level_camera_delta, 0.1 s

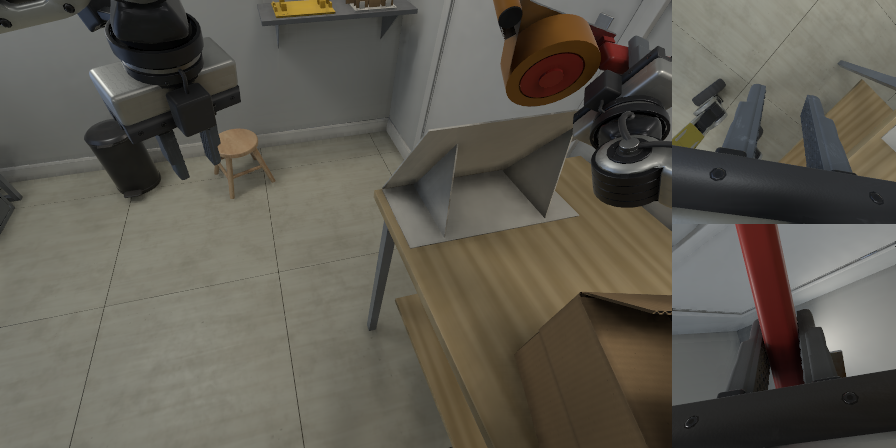R 394 183 463, 38 -22 90, -19 93 30, 22. L -165 239 311, -14 98 16, 74 0 67, 30. Base. Head 0 49. Camera 562, 0 75 66, 100 0 0

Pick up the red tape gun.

R465477516504488473478 L494495500 B500500500
